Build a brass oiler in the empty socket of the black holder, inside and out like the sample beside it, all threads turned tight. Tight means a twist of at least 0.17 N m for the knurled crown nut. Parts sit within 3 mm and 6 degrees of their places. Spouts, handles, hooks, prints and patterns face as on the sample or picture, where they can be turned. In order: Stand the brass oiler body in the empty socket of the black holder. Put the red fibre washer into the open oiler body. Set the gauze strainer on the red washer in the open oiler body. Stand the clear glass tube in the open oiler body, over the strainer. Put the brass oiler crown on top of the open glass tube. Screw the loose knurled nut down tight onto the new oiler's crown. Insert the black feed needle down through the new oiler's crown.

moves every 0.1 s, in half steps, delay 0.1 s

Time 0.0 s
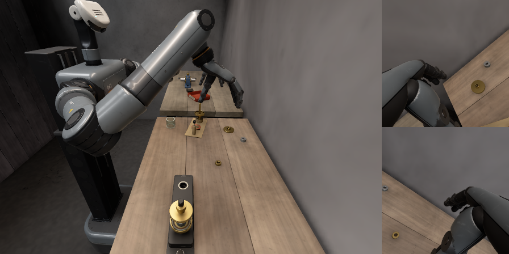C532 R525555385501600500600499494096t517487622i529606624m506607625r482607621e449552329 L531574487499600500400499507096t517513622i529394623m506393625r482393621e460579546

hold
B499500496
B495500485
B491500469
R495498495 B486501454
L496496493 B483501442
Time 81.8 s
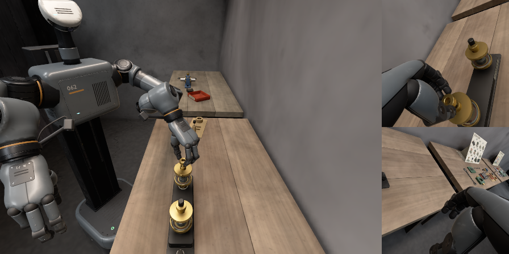C532 R430591306500600500553500415063t517507624i527586625m506586625r487540567e327535328 L496601360499600500425499566020t517472624i525434624m506436624r486457556e478584463

L500504500
L500506500
L500508500
L498510500
L500510500
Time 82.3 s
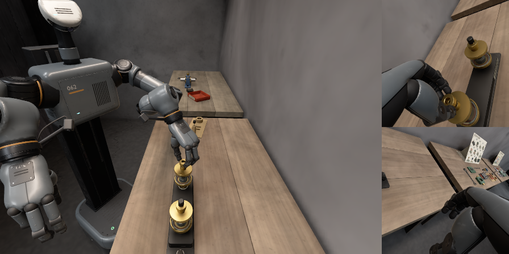C532 R430591306500600500553500415063t517507624i527586625m506586625r487540567e327535328 L496603360499600500425499566020t517472624i525434624m506436624r486457556e478584463

hold
hold
hold
L500502500500518500500
L500504500500538500500
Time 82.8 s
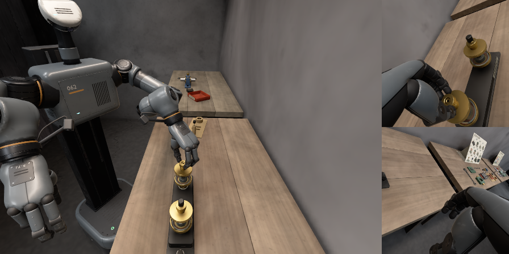C532 R429591305500600500553500415063t517507624i527586625m506586625r487540567e327535328 L496603360499600500432499573020t517472624i525434624m506436624r486457556e478585464

L502506500500560500500t499493498i500502500m500503499r500500501
L502506500502580500500
L502508500502588500500
L500508500500590502500t500492498
L502506500500590502500t500491498i500503499
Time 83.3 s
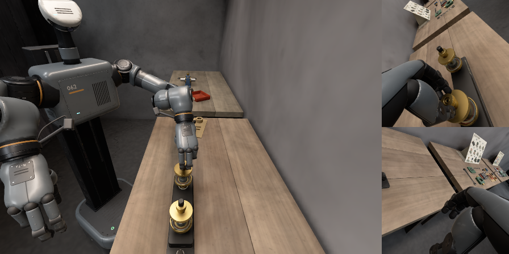C532 R429590306500600500553500415063t517507624i527586625m506586625r487540567e327535328 L496604360500600502492498600020t516472623i525434625m506436624r486457557e481582468

L502506500500590500500t501490498i500504499m500504499
L500506500500590500500
L498506500500588502500t500492498i500503499m500503499
L498506498502572502500t500498500i500501500m500501500
L498506498502548502500t500501500i500499500m500499500
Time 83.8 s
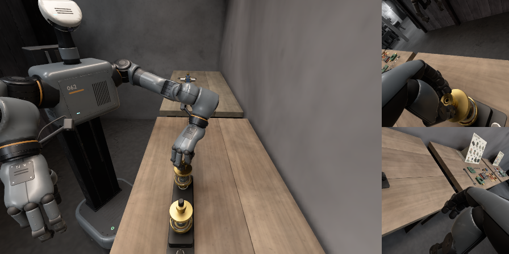C532 R429590306500600500553500415063t517507624i527586625m506586625r487540567e327535328 L496604361500600501565499576020t517472623i525434624m506436624r486457557e479573455

L498506500498514500500t500501500i500498500m500498500
L500502502496482501500t500502500i500498500m500498500
L503500503498448500500t500502500i500497500m500497500
L500500502500424500500t500503500m500497500
L498500500500412500500
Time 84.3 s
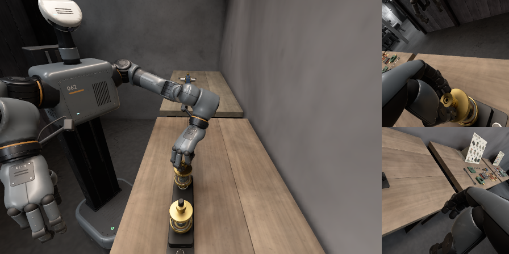C532 R430590306500600500553500415063t517507624i527586625m506586625r487540567e327535328 L496605361500600500543500590027t517475624i526431624m506432624r486457557e480578462

L500498498500410500500m500498500r500501503
L500500498500412500500i500499500r500501505
L500500498498410500500m500499501r500501505
L500500498498410500500m500499501r500501505
L500500500500410500500r500501505
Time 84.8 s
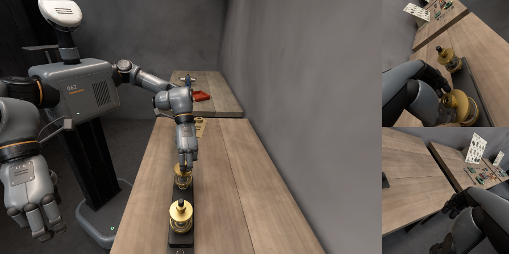C532 R430590306500600500553500415063t517507624i527586625m506586625r487540567e327535328 L496605360500600500461500592030t516477624i526430624m506430625r487459563e480583469

L500500500500410500500e490504465
L502500500500410500500
L502500500500410500500
L500500500500412502500t500497500i500502500m500503500
L500500500502428502500t500495500i500504500m500505500
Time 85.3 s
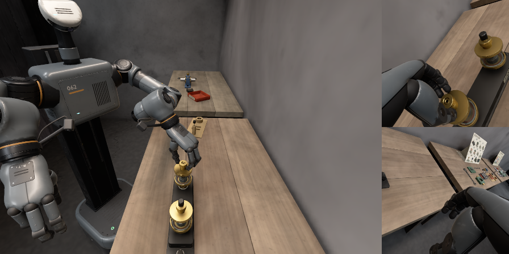C532 R430591306500600500553500415063t517507624i527586625m506586625r487540567e327535328 L496605360500600499406500533030t517476624i526430624m506430625r487460566e475584456

L500500500502450500500
L500500502502490500500t500499500i500499500m500501500e500492492
L500500502502532500500t501496499i500501500m500501499
L502500502502568500500t501489497i500504499m500504498r500500497
L500502502500592500500t502484495i499507498m500507497
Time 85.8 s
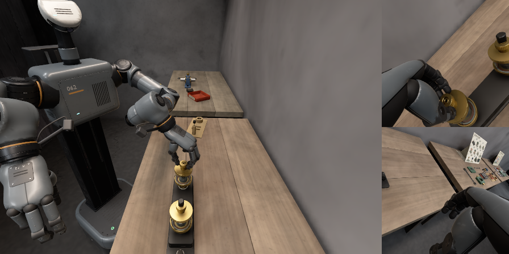C532 R429591305500600500553500415063t517507624i527586625m506586625r487540567e327535328 L496605360500600501408500538021t517472623i525433624m506434624r487460566e476584457

L500500502500602500500t501484495i500507498m500508497r500500497
L500500502500604500500t501486496r500500497e522488561
L500500500500606500500t501485496i499508498m500509497r500500497
L500500500500606500500r500500497
L500500500498604502500r500500497
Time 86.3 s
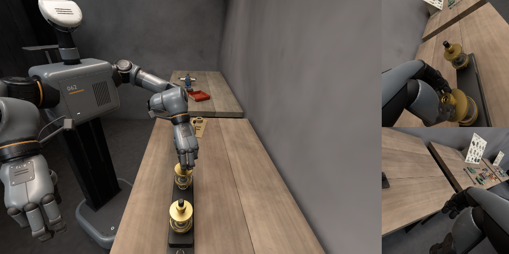C532 R430590306500600500553500415063t517507624i527586625m506586625r487540567e327535328 L496605361501600501489499599019t517470623i525435624m506435624r487460560e481581470

L502500500498604502500
L500500500500606500500t500485496i500506499m500507498r500499498
L500500500500600500500t500489497i500504499m500505498
L498498498498580502500t500496499i500502499m500502499r500500501
L498498498500554502500t500501500i500500499m500500499
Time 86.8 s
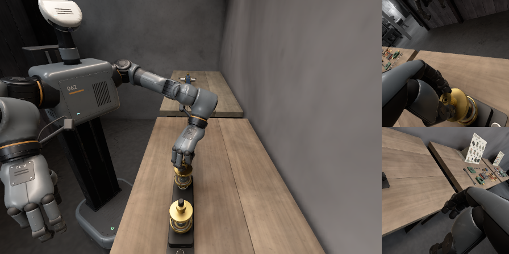C532 R430591305500600500553500415063t517507624i527586625m506586625r487540567e327535328 L496605360500600500567500574020t517471623i525434624m506435624r487459559e480573457

L498498500500512500500t500501500i500499500m500499500
L498498500500470500500t500502500i500498500m500498500
L502500502500432500500t500502500i500497500m500498500
L502500502500406500500m500498500
L500500500498398500500
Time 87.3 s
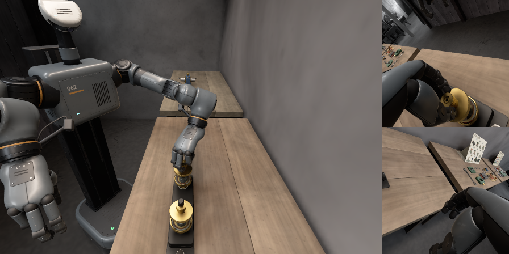C532 R430590306500600500553500415063t517507624i527586625m506586625r487540567e327535328 L496605361501600501532499595026t517474623i526431624m506432624r487459559e481577465

L498500498498396500500t500502500m500498500r500500502
L498500498498396502500i500500501r500501504
L498500498498396502500i500499501r500501505
L500500498500396500500t500501500r500500504
L502500498500396500500r500500503
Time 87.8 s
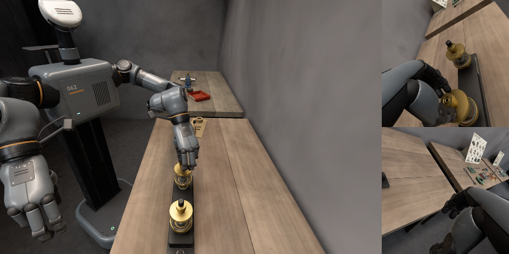C532 R430590306500600500553500415063t517507624i527586625m506586625r487540567e327535328 L496605360500600500440500580029t517476623i526430625m506430624r487460564e481581468

L502500498500396500500
L500500500502400500500t500498500i500502500m500502500r500500502
L500500500502420500500t500495500i500505500m500504501
L500500500502446500500
L500500502502490500500t500499500i500500499m500499500
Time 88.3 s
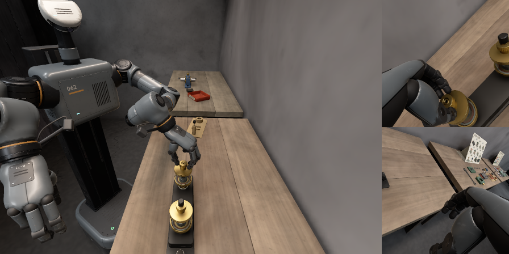C532 R429591305500600500553500415063t517507624i527586625m506586625r487540567e327535328 L496605360500600500401500514023t517474623i525434625m506433625r487460567e474582452

L500500502502532500500t501495499i500501500m500501499r500500498
L501502504500568500500t501488497i500504499m500504498r500500497e527496555
L501500504500592500500t502484495i499507498m500507497r500500497
L501500504500602500500r500500497
L500500500500604500500t501485496i499508498m500509497r500500497
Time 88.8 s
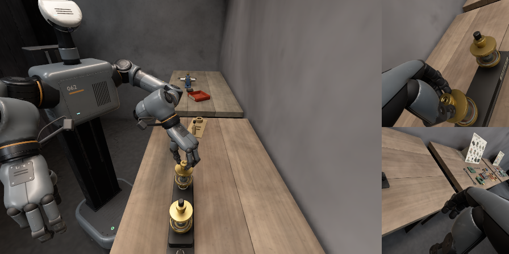C532 R430590306500600500553500415063t517507624i527586625m506586625r487540567e327535328 L496605360500600500428500570020t518470623i525435624m506434624r487460564e480582465

L500500498500604500500r500500497
L500500500500604500500r500500497
L500500502500604500500m500508498r500500497
L500500500500604502500
L502500500500606502500r500499498
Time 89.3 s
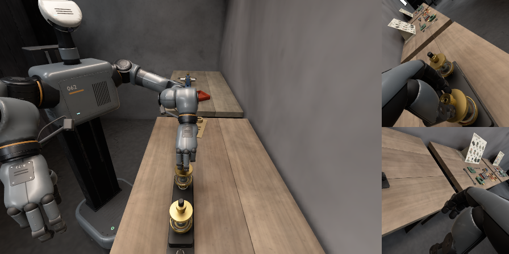C532 R430590306500600500553500415063t517507624i527586625m506586625r487540567e327535328 L496605361501600501517499599019t518470623i525435624m506434624r487460559e482577468

L500500500500602502500t500489497i500505499m500505498
L498500498498582502500t500496499i500502499m500502499r500500501
L496500499498556502500t500501500i500499500m500499500
L498500500500530500500t500501500i500499500m500499500
Lt500502500i500498500m500498500
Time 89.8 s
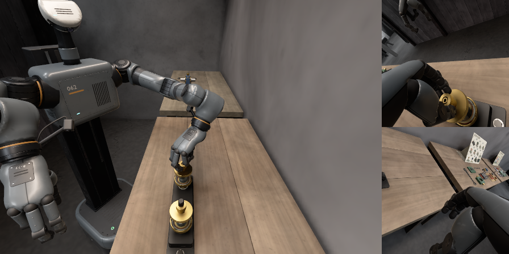C532 R430591305500600500553500415063t517507624i527586625m506586625r487540567e327535328 L496605360500600499573500568023t518472623i525434624m506433624r487460559e479571453

Lt500502500i500497500m500497500
Lt500502500
Li500499500
Lt500501500
L498498500500498500500
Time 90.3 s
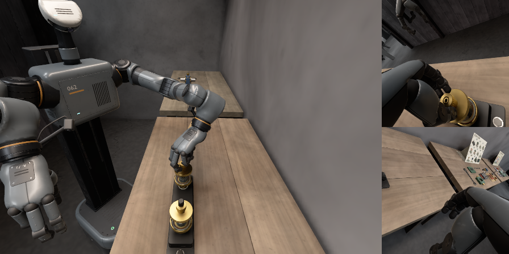C532 R430591305500600500553500415063t517507624i527586625m506586625r487540567e327535328 L496605360500600500573500568028t518475623i526431624m506430624r487460560e479570453

L500498500500482500500
L502500500500458500500
L502500500500430500500
L502500502500408500500t500499500
L500500502500400500500
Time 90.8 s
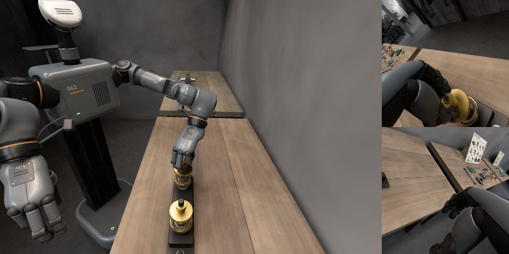C532 R430591306500600500553500415063t517507624i527586625m506586625r487540567e327535328 L496605360501600501523499597028t518475623i525431624m506430624r487460560e482576465

L498500500498398500500t499500500r500500502
L498500498498398500500t499501500i500499500r500500504
L498500498498398500500r500500505
L500500498498396500500t500501500
L500500500500396500500i500499500r500500503
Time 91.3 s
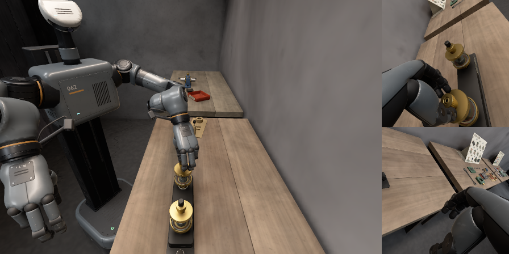C532 R430590306500600500553500415063t517507624i527586625m506586625r487540567e327535328 L496605360500600500441500581029t517476623i526431624m506430624r487460564e481580469

L500500500500396502500t500501500e482498432
L500500500500400502500t500498500i500501500m500502500r500500502
L500500500502418500500t500496500i500504500m500505500
L500500500502446500500
L500500502502490500500t500497500i500503500
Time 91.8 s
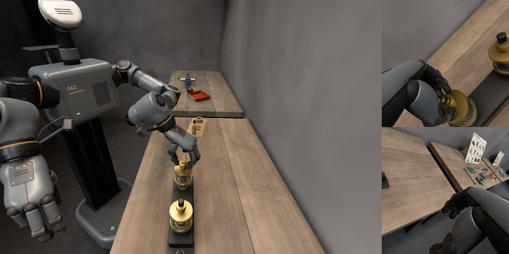C532 R429591305500600500553500415063t517507624i527586625m506586625r487540567e327535328 L496605360500600499401500515023t517474623i525433624m506434625r487460567e476580453

L500500502502532500500t500497499i500499500
L503500503502568500500t501492498i500502499m500503498r500500497
L502500502500590500500t500493499i500501500m500502499e526496570
L500500502500600500500t500493498i500502499m500503498r500500497
L500500502500604500500t500492498i500503499m500505498r500500497
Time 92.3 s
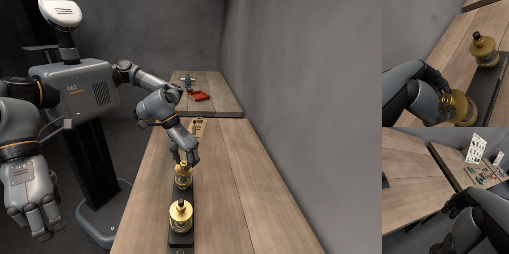C532 R430590306500600500553500415063t517507624i527586625m506586625r487540567e327535328 L496605360500600501436499577021t518471623i525434624m506434624r487460564e481580466

L502500500500604500500t500490497i500504499m500506498r500500497
L502500500500604500500t500489497i500505499m500507498r500500497
L502500500500604500500t500487497i500506499r500500497
L502500500500604500500t500486496m500507497
L500498498498604502500t500485496i499507499m500509497r500499497
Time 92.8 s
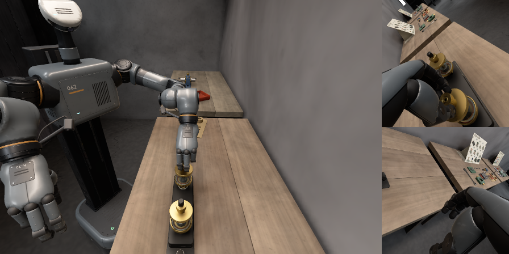C532 R430590306500600500553500415063t517507624i527586625m506586625r487540567e327535328 L496605361501600501527499596019t517470623i525435624m506435624r487460559e482575468

L500500498498600502500t500489497i500505499m500507498
L498500498500582502500t500496499i500502499m500502499r500500501
L496500499500554502500t500501500i500499500m500499500
L498498498500510500500t500501500i500498500m500498500
L500498500500470500500t500502500i500498500m500498500
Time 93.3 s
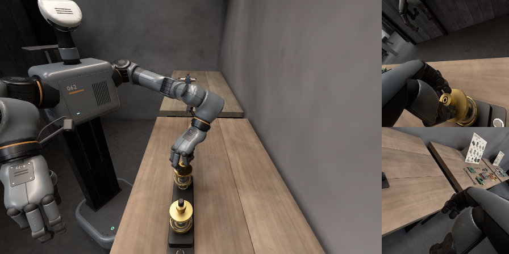C532 R429591305500600500553500415063t517507624i527586625m506586625r487540567e327535328 L496605360500600500569500573023t517472623i525434624m506433624r487459560e479570455

L500500502500434500500i500497500m500498500
L501500504500408500500i500498500
L498500502498398500500i500499500
L498500498498396500500t501500500i500501500
L498500498498398502500
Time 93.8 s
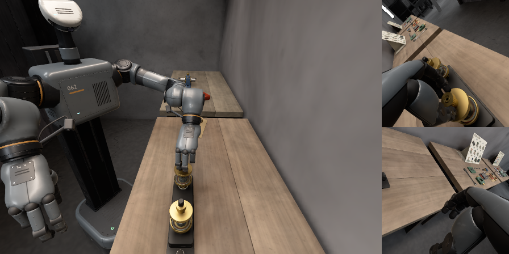C532 R430590306500600500553500415063t517507624i527586625m506586625r487540567e327535328 L496605361501600500494500600026t517474623i526431624m506431624r487459560e483576471

L498500498498398502500
L500500498500396500500
L500500498500396500500e489502451
L500500498500396500500
L502500500502400500500t499501500m500502500r500500507
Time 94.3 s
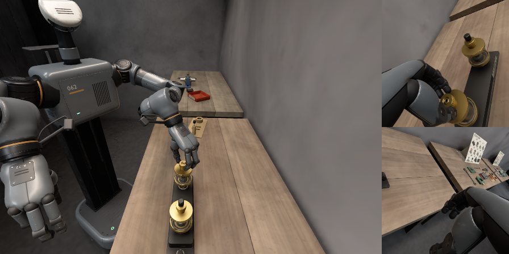C532 R430590306500600500553500415063t517507624i527586625m506586625r487540567e327535328 L496605360500600499415500552026t518475623i525432624m506431624r487459560e480578463

L500500500502420500500i500503500m500504500
L500500500502446500500
L500500502502488500500i500498500m500499500r500500502
L500500502502532500500t500494499i500499500m500501499r500500499e514494526
L501500504502568500500t501489498i500502500m500504499r500500497
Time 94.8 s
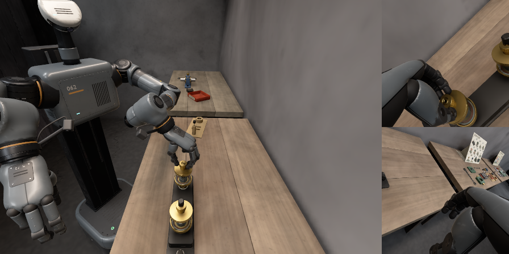C532 R429591305500600500553500415063t517507624i527586625m506586625r487540567e327535328 L496605360500600500405500532024t517473623i525433624m506434624r487459566e478578456

L501500504500592500500t501485497i500506499m500507498
L502500502500602500500t501486497i500506499m500508498r500500497
L502500500500604500500t500486496i500506498m500509496r500500497
L500500500500604500500
L500500500500604500500t500485495i499507498m500511496r500500497
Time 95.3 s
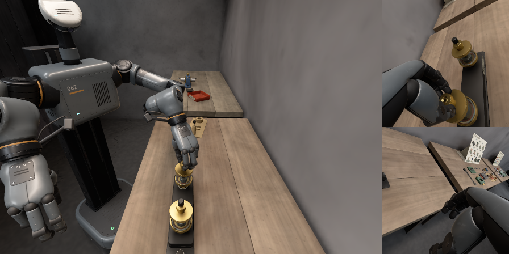C532 R430590306500600500553500415063t517507624i527586625m506586625r487540567e327535328 L496605360501600501461500592019t518471623i525435624m506434624r487459562e483577471

L502500500500604500500
L502500500500604502500m500510497r500500497
L502500500500604502500
L500500498498600502500t500488497i500504499m500508497
L498498498498582502500t500496499i500501500m500503499r500500501
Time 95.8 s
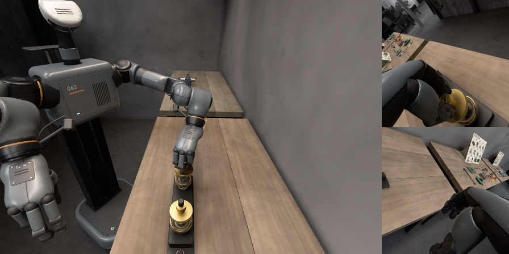C532 R430590306500600500553500415063t517507624i527586625m506586625r487540567e327535328 L496605360501600500553500585019t518471623i525436624m506435624r487459558e481572461

L498498498500558500500t500501500i500499500m500499500
L498500500500530500500t500501500i500499500
Lt500501500i500498500m500498500
Lt500501500i500498500m500498500
Lt500501500m500498500
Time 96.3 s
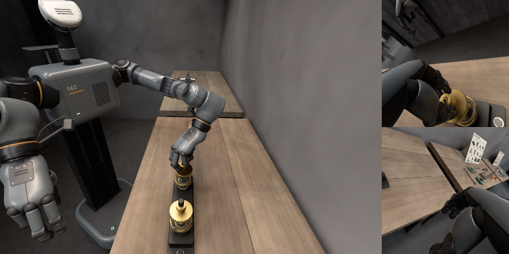C532 R430590306500600500553500415063t517507624i527586625m506586625r487540567e327535328 L496605360500600500573500568025t518473623i525433624m506432624r487459559e479569453

hold
Lt499501500
L500498498500498500500
L500498500500482500500
L500500502500460500500t500500499
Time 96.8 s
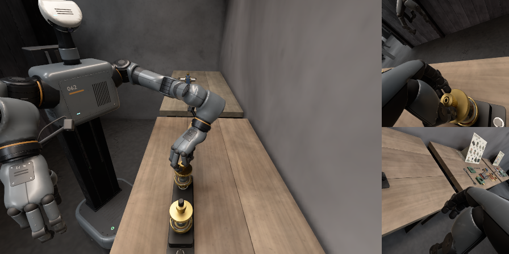C532 R430591305500600500553500415063t517507624i527586625m506586625r487540567e327535328 L496605360500600500569500572027t517475623i525433624m506431625r487459559e480570455

L500502502500432500500t500499499e520518569
L500500502500410500500
L498498502500402500500
L498500500498400500500
L498500498498398500500
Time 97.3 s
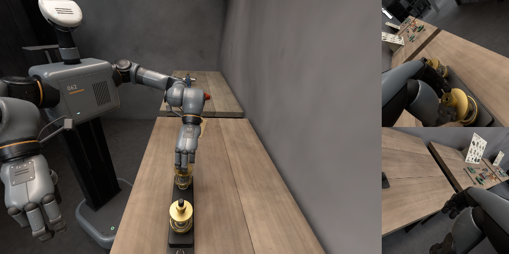C532 R430590306500600500553500415063t517507624i527586625m506586625r487540567e327535328 L496605361501600501496499600026t517474622i525432624m506431625r487459559e484573472

L500500498498400500500
L500500498498400500500
L500500498500398500500t500499501
L500498498500398500500
L500500500500402500500t500503501i500500501m500503500r500500507
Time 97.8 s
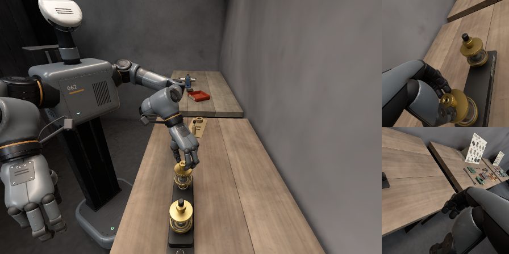C532 R430590306500600500553500415063t517507624i527586625m506586625r487540567e327535328 L496605360500600500417500555026t517474623i525432624m506431625r487459559e481576464

L502500500502422500500i500502501m500504500
L500500500502448500500t499500500i500498500m500501500r500500506e485490454
L500500502502490500500t500493499i500501499m500501499r500500501
L500500502502530500500t501486497i500504498m500504498r500500498
L501500504500566500500t502481495i499508498m500507497r500500497
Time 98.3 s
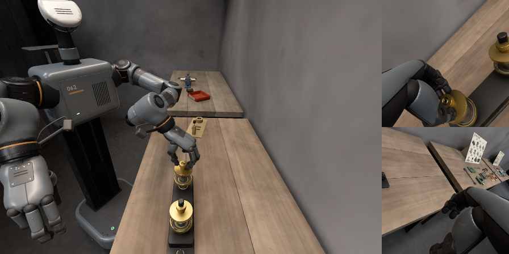C532 R429591305500600500553500415063t517507624i527586625m506586625r487540567e327535328 L496605360500600500407500536021t518471623i525434623m506434624r487460565e479576457

L503500503500590500500t501486496r500500497
L503500503500600500500t500486496m500508497r500500497
L502500500500602500500r500500497
L500500500500602500500t500486496m500509497r500500497
L500500500500600500500r500500497
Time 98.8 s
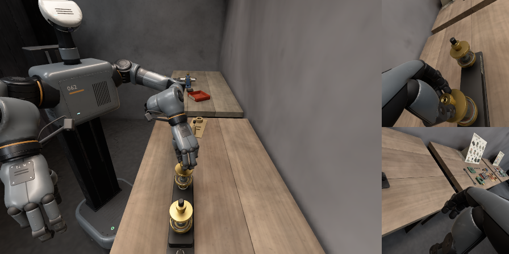C532 R430590306500600500553500415063t517507624i527586625m506586625r487540567e327535328 L496605361501600501473500596019t517470623i525435623m506434624r487460560e483575472

L502500500500602500500
L504500499500602500500r500499498
L502500500500602502500
L500500498500598502500t500489497i500504499m500506498
L497500497498580502500t500496499i500501500m500502499
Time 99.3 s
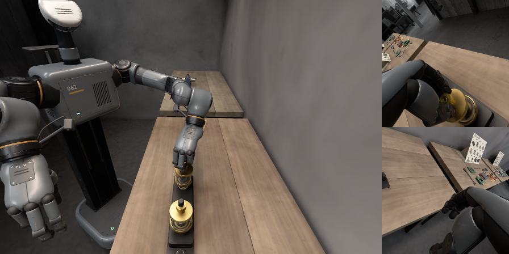C532 R430591306500600500553500415063t517507624i527586625m506586625r487540567e327535328 L496605360501600500559500581020t517470623i525435623m506434624r487459558e482570462

L498500498500552502500t500501500i500499500m500499500r500501501
L498500500500510500500t500501500i500499500m500499500
L500500500500470500500t500502500i500498500m500498500
L502500502500434500500
L502500502500410500500e520512578
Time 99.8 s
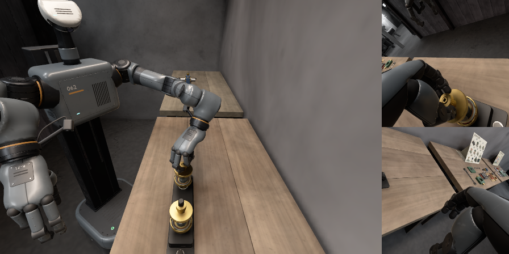C532 R430591306500600500553500415063t517507624i527586625m506586625r487540567e327535328 L496605360501600501542499591025t518474623i525432624m506432624r487460559e482571462

L498500502498402500500
L496498501498400500500
L498500498498400500500
L500500498498398500500
L500500498498398502500i500501500
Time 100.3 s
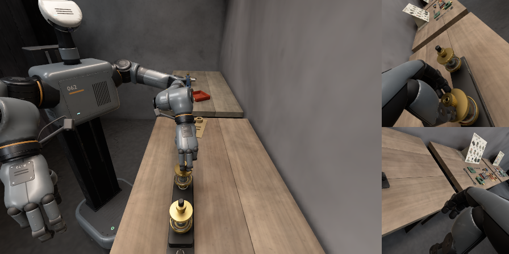C532 R430590306500600500553500415063t517507624i527586625m506586625r487540567e327535328 L496605361500600500451500587026t517474623i525432624m506431624r487460559e484573473

L500500498500398502500
L500498498500398500500
L500498498500402500500t499501501i500500501m500502501r500500508
L500500500502422500500i500502501m500504501e479496435
L500500500502448500500t500495499i500501500m500502499r500500505
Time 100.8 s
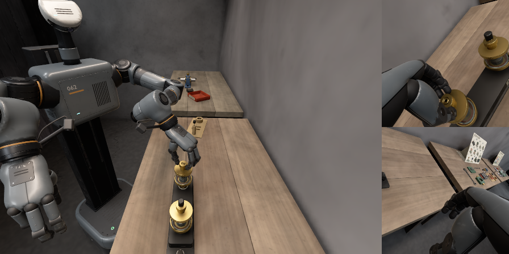C532 R429591305500600500553500415063t517507624i527586625m506586625r487540567e327535328 L496605360500600500403500524025t517475624i525434625m506434625r487460566e480574458

L502500502502490500500t501485497i500506499m500506498r500499499
L500500502502530500500t502479495i499508498m500508497r500500497
L503500503500566500500t501482495m500509497r500500497
L503500503500590500500i499508497m500510496r500500497e524494568
L503500503502600500500t501487496i499508498m500509497r500500497
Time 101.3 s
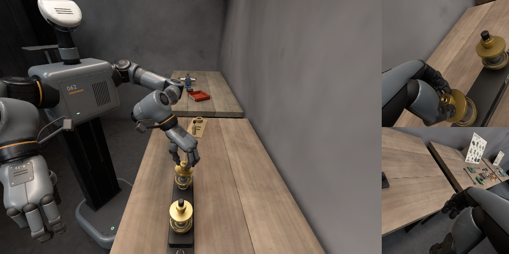C532 R429591306500600500553500415063t517507624i527586625m506586625r487540567e327535328 L496605360500600501425500566019t517470623i525435624m506434624r487459562e482574465

L500500502500602500500t500489497i500506499m500508498r500500497
L500500498500602500500r500500497
L500500498500602500500t500489497
L502500500500600500500t500491498i500503499m500505498r500499498
L502500500500600502500t500494498i500502499m500504498r500499498
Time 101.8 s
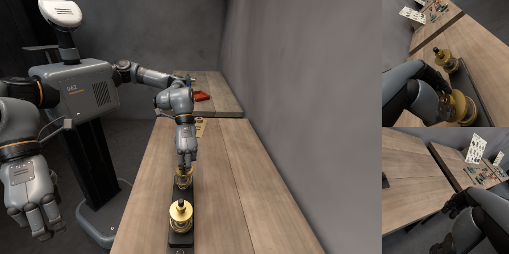C532 R430590306500600500553500415063t517507624i527586625m506586625r487540567e327535328 L496605361501600501510499600020t517471623i525435625m506434625r487459558e484571472

L502502500500602502500t500495499m500503499
L500500498498598502500t500497499i500501499m500502499r500499500
L498500498498580502500t500498500i500501500m500501500r500500501
L496500499500556500500t500499500i500500501m500499500
L498500500500530500500t500501500i500499500m500499500
